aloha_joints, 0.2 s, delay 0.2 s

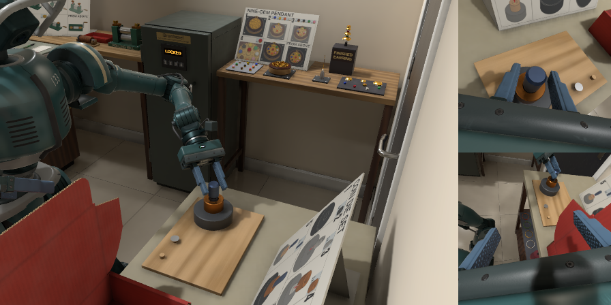R joints 7 53 32 138 -63 88 -48, 300 -214 264, 27 81 -51, 91 -4 42, 110. L joints 49 59 -58 122 -129 44 26, 505 142 109, 64 -51 -57, -62 -79 2, 42. Torso joints 382. Camera 865 -624 700, -34 80 -50, 92 40 3
[0.857, 1.027, -1.013, 2.122, -2.255, 0.775, 0.446, 0.38, 0.125, 0.922, 0.557, 2.411, -1.106, 1.541, -0.843, 1.00, 0.382]

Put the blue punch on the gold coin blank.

[0.856, 1.027, -1.013, 2.121, -2.254, 0.775, 0.446, 0.57, 0.125, 0.922, 0.557, 2.410, -1.106, 1.541, -0.843, 1.00, 0.382]
